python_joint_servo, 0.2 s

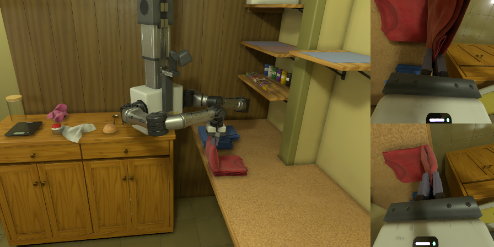R joints 101 15 -91 91 103 -93 -70, 505 2 222, -5 -1 -100, -56 -83 4, 8. L joints 85 39 -69 130 88 -95 49, 404 104 222, 18 -19 -97, -65 -76 2, 7. Torso joints 412. Base. Camera 1366 -1020 891, -67 63 -39, 68 74 2
right.servo_j([1.757, 0.268, -1.583, 1.588, 1.795, -1.628, -1.225])
right.gripper.move(0.008)
left.servo_j([1.479, 0.685, -1.200, 2.270, 1.533, -1.666, 0.847])
left.gripper.move(0.007)
torso.move(0.412)
base.move(0.000, 0.000, 0.000)

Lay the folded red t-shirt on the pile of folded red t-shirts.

right.servo_j([1.748, 0.243, -1.594, 1.551, 1.799, -1.646, -1.237])
right.gripper.move(0.007)
left.servo_j([1.451, 0.702, -1.197, 2.265, 1.531, -1.639, 0.828])
